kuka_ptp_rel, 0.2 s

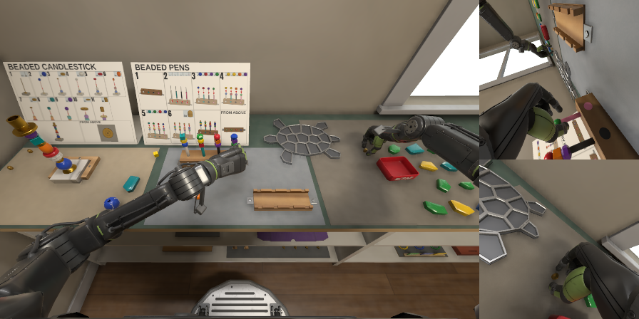R joints 71 55 -86 52 92 -37 -5, 611 -493 15, 0 0 -100, 100 0 0, 13, tips 15 27 124, 16 67 125, 6 44 74, -10 40 66, -22 39 60. L joints 33 33 -58 115 8 -39 -35, 518 19 89, 92 0 -40, 0 100 -1, 11, tips 15 -28 124, 15 -65 125, 6 -43 74, -10 -40 66, -21 -39 60. Torso joints 402. Base. Head 0 50. Camera 99 -1 564, 64 0 -77, 0 -100 0

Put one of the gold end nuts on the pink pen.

R: PTP_REL {A1 0.00, A2 0.15, A3 -0.04, A4 0.27, A5 -0.14, A6 0.05, A7 0.20}
R: GRIP(5.2)
R: SET_thumb({thumb_x -0.1, thumb_y 5.7, thumb_z -1.0})
R: SET_index({index_x 0.1, index_y -5.9, index_z -1.1})
R: SET_middle({middle_x 0.2, middle_y -0.3, middle_z -2.2})
R: SET_ring({ring_x 0.0, ring_y 0.2, ring_z -2.9})
R: SET_little({little_x 0.7, little_y 0.0, little_z -2.5})
L: PTP_REL {A1 -0.04, A2 0.04, A3 0.02, A4 0.09, A5 -0.04, A6 -0.02, A7 0.02}
L: GRIP(10.7)
